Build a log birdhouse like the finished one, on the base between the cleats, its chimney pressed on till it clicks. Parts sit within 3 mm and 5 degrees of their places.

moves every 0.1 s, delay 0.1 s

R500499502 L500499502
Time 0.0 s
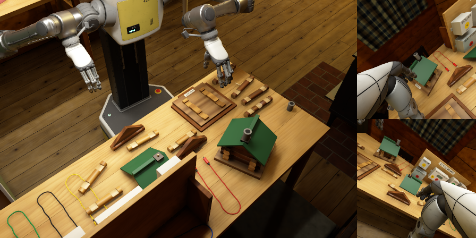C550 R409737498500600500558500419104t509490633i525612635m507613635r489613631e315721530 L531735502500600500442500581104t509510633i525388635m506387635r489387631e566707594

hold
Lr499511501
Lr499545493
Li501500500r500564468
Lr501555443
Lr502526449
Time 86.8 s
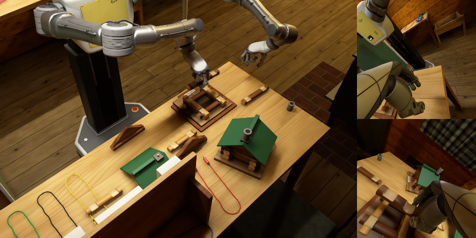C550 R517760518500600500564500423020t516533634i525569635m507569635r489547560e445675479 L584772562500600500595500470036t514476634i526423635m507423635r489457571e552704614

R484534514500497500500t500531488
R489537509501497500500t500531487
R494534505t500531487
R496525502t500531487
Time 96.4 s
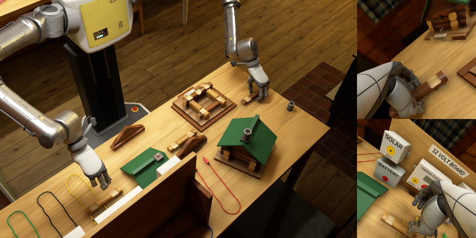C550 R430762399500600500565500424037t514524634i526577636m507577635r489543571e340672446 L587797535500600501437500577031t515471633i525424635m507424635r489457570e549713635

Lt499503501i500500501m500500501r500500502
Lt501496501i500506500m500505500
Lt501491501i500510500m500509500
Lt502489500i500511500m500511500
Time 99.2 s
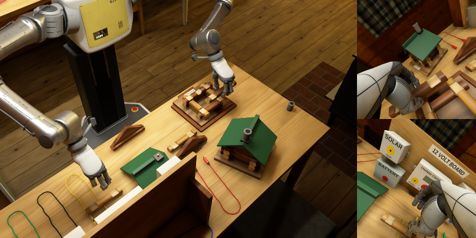C550 R429762399500600500565500424037t514524634i526577636m507577635r489543571e340671446 L542771515501600500434501575020t516467633i525430635m507431635r489453560e551709620

L481521493t501468486e497521482
L494518499t501468487e498514495
L499510502499501501500t501468487e499505500
L500503501t501468487e500501501
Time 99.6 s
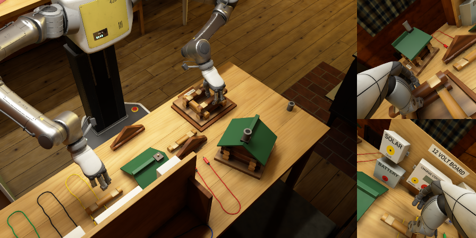C550 R429762399500600500565500424037t514524634i526577636m507577635r489543571e340672446 L533779510501600500433501575020t516467633i525430635m507431635r489453560e550717612

Lt501468486e500500499
Lt501468486
Lt501468486
L499501501t501468487
L499503502500499500500t501468487
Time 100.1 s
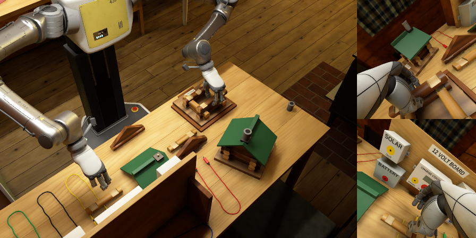C550 R429762399500600500565500424037t514524634i526577636m507577635r489544571e340672446 L533780510501600499434501575020t516467633i525431635m507431635r489453560e551717612

L500505502t501468487
L500505501t501468487
L500505501t500468487
L500505501t500468487
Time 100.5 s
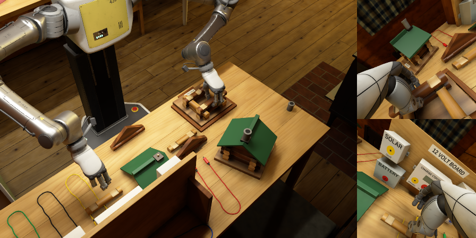C550 R429762399500600500565500424037t514524634i526577636m507577635r489543571e340672446 L533782510501600499433501575020t516467634i525431635m507431635r489453560e550719612

L500504501499500499500t500468486
L500504501t500468486
L499504501t500468487
L499503501t500468487
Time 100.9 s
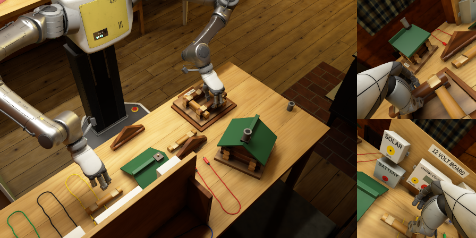C550 R429762399500600500565500424037t514524634i526577636m507577635r489543571e340672446 L533784510501600499434502575020t516467634i525431635m507431635r489453560e550721612

L500502501t500471489i498517494m499514494
Lt499486496i499508498m500507498
Lt500501500i500499500m501500500
Lm500499500
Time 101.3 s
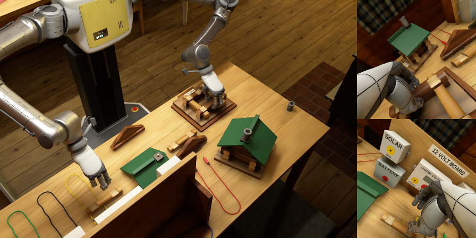C550 R429762399500600500565500424037t514524634i526577636m507577635r489543571e340672446 L533786510501600498433502575020t516467634i525431635m506431635r489453560e550722612

Li500499500
Lt500500499i500499500m499499500
Lt500501500i500498500m500498500
Lt499506500i500494500m500494500r500501502
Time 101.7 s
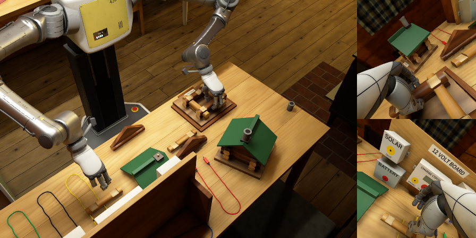C550 R429762399500600500565500424037t514524634i526577636m507577635r489543571e340672446 L533786510501600498433502575025t515469634i525429636m507429635r489453560e550722612

Lt499507500i500494500m500493500r500502505
Lt499505500i500496500m500496500r500501506
Lr500501506
Lr500501505
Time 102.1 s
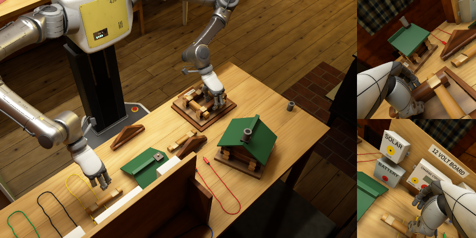C550 R429762399500600500565500424037t514524634i526577636m507577635r489543571e340672446 L533786510501600498433502575037t514476634i525423636m507422635r489455564e550722612

Lr500502504
Lr500501503
hold
Lr500500501
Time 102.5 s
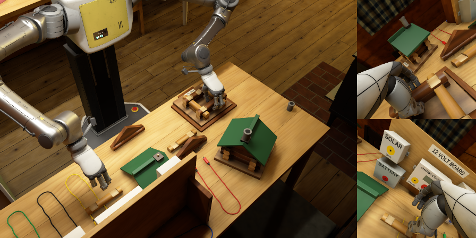C550 R429762399500600500565500424037t514524634i526577636m507577635r489543571e340672446 L533786510501600498433502575037t514476634i525423636m507423635r489456570e550722612

L500493501
L500483501
L498479500500504501500
L497481498501509501500
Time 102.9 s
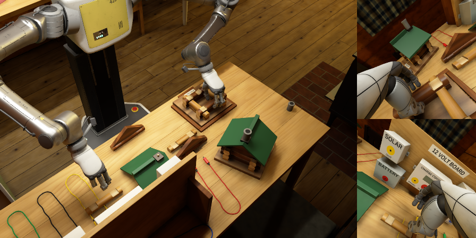C550 R429762399500600500565500424037t514524634i526577636m507577635r489543571e340672446 L533782510501600498434502575037t514476634i525423636m507423635r489456571e550720612

L495486495501514501500
L494492493501517501500
L494495492501519501500
L493497492501519501500
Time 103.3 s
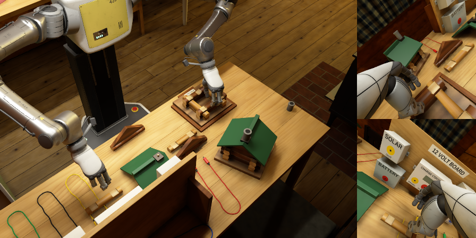C550 R429762399500600500565500424037t514524634i526577636m507577635r489543571e340672446 L531777507500600500452500588037t514476634i525423636m507423635r489456571e551714613

L493497491501518501500e501488491
L493498492501518500500e501486489
L493498492501519500500e501487490
L493498492502519501500e500490487
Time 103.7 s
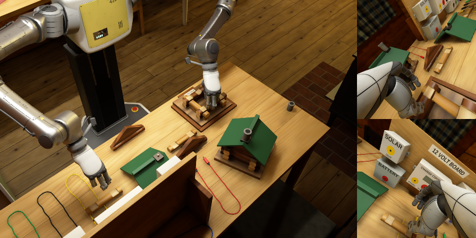C550 R429762399500600500565500424037t514524634i526577636m507577635r489543571e340671446 L528776503500600503479497598037t514476634i525423636m507423635r489456571e552709610

L493498492502518501500e500489486
L493499492501518500500t500501500e500486485
L492499491501519500500t500500501e499488482
Re505499498 L492498491501519500500e498488481
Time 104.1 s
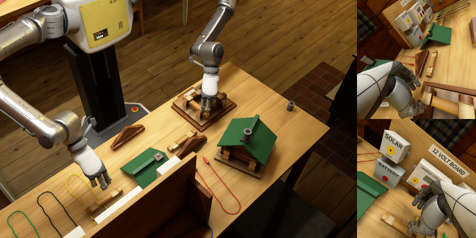C550 R429762399500600500565500424037t514524634i526577636m507577635r489543571e340672446 L525776499501600506508494600037t514476634i525423636m507423635r489456571e552703605

L492498492501518500500t500499500
L493499493502518500500
L493498492502519499500
L492499491501519499500
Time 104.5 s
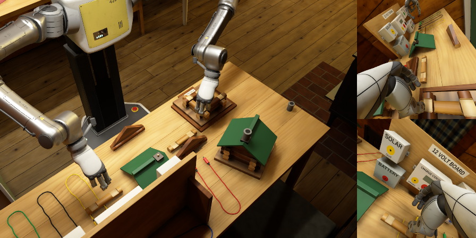C550 R429762399500600500565500424037t514524634i526577636m507577635r489543571e340671446 L521776495503600508536492593037t514475634i525423636m507423635r489456571e551698597

L492500492501519499500
L492499492502519499500
L492499492502518499500
L492499492501518499500
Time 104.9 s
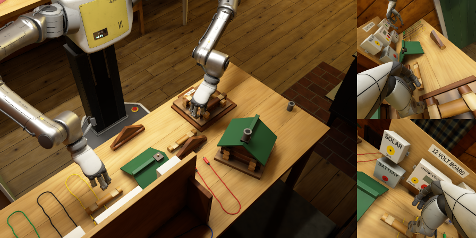C550 R429762399500600500565500424037t514524634i526577636m507577635r489544571e340671446 L518776491506599509561489579037t514475634i525423636m507423635r489456571e549696588

L493500493501519499500
L493500493501519499500
L492500492501519498500
L492500492501519498500i500501500
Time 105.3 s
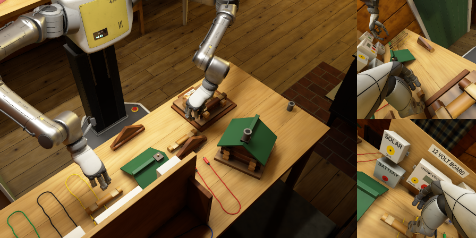C550 R429762399500600500565500424037t514524634i526577636m507577635r489543571e340671446 L515776487510599508580487558037t514475634i525423636m507423635r489456571e546699579

L492500492501518499500m500501500
L493501493501518498500e488504475
L493500493500518498500
L493500492500519498500
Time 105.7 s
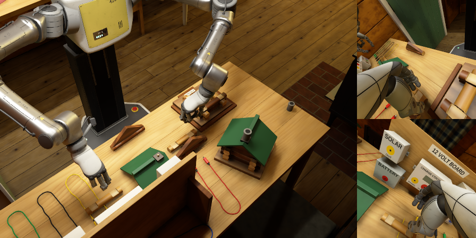C550 R429762399500600500565500424037t514524634i526577636m507577635r489543571e340671446 L512777483515599506593484533036t514475634i525423636m507423635r489456571e542701570

L493501492500519498500
L492500493500518498500
L492500493500518498500
L492500493500519498500
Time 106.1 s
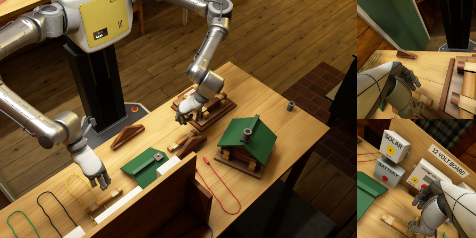C550 R429762399500600500565500424037t514524634i526577636m507577635r489543571e341671446 L509777479518598501598482509036t514475634i525424636m507423635r489456571e537703561

L493501493500519498500
L493502493500518498500e483501479
L493502493500518498500
L493501493499519498500
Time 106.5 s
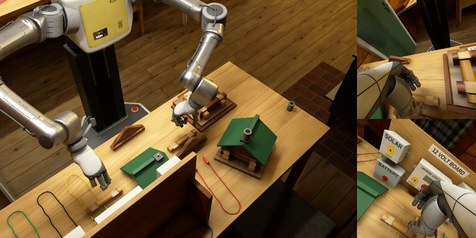C550 R429762399500600500565500424037t514524634i526577636m507577635r489543571e340671446 L506778475520598496596480480036t514475634i525424636m507424635r489456571e531704552

L493501494499518498500
L493502494499518498500
L493503494499519498500
L494504494499519498500
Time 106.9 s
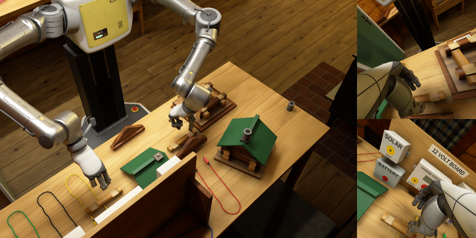C550 R429762399500600500565500424037t514524634i526577636m507577635r489543571e340671446 L503779470520597488584477451036t514475634i525424636m507424635r489456571e525705545

L494505494499517499500
L495505496499516499500e485502487
L497504498499512499500
L499502500499508499500
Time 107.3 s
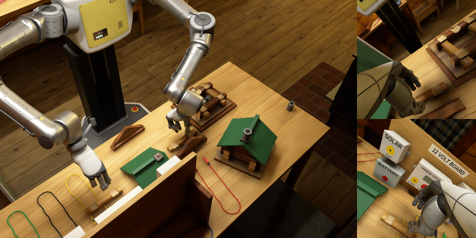C550 R429762399500600500565500424037t514524634i526577636m507577635r489543571e340671446 L500782467518597482568475432036t514475634i525424636m507424635r489456571e519707540

L500501502
hold
L500499502500500500500
hold
hold
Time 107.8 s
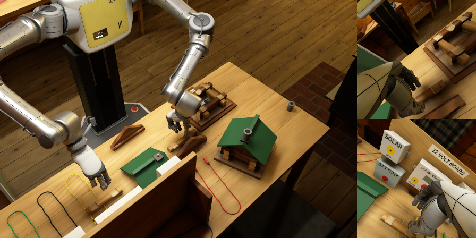C550 R429762399500600500565500424037t514524634i526577636m507577635r489543571e340671446 L500783467517597481565474428036t514475634i525424636m507424635r489456571e518707539

hold
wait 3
L501506502
L502514502
L502515502
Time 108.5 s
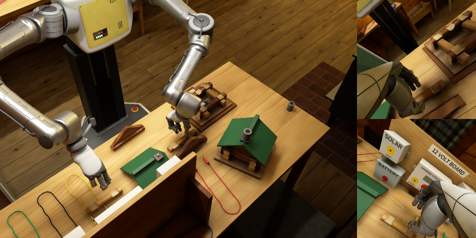C550 R429762399500600500565500424037t514524634i526577636m507577635r489543571e340671446 L500785467517597481565474428036t514475634i525424636m507424635r489456571e518708539

L501512502
L500511502
L500510502
L500510502
